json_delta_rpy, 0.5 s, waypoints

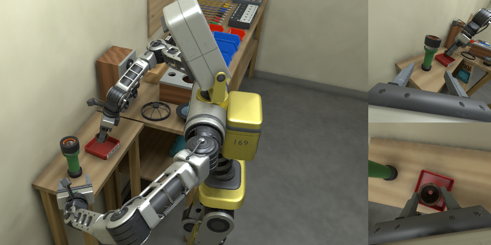R 476 -132 939, 34 7 -94, 18 -98 -1, 55. L 477 165 984, 40 -88 -24, -91 -41 0, 76. Base. Camera 34 1005 1960, 7 -78 -62, -99 -13 4

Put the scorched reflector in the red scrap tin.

{"right": {"position": {"x": -2.0, "y": -0.3, "z": -18.0}, "rotation": {"roll": 0.0, "pitch": 0.0, "yaw": -0.1}, "grip": 0.47}, "left": {"position": {"x": -0.7, "y": 0.4, "z": -0.4}, "rotation": {"roll": 0.2, "pitch": 0.4, "yaw": -0.8}}, "base": {"forward": -0.1, "left": 0.0, "turn_left": 0.0}}
